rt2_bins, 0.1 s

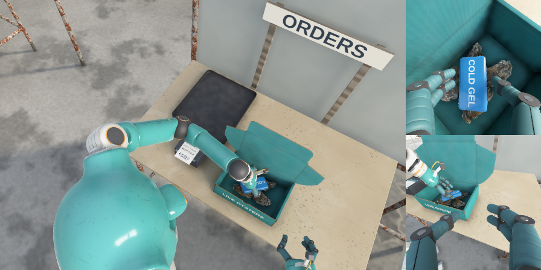R 495 -255 1004, 49 72 -50, 83 -56 0, 50, tips 0 -34 145, 12 33 147, -12 33 147. L 522 12 870, 47 -6 -88, -24 -97 -6, 65, tips 0 41 146, 12 -40 147, -12 -41 146. Base. Camera 82 -283 2031, 25 44 -86, 91 -40 5

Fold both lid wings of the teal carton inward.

0 128 128 128 128 128 128 154 128 128 128 128 128 128 128 128 128 123 135 141 125 123 123 170 128 126 128 128 130 128 128 130 128 128 128 128
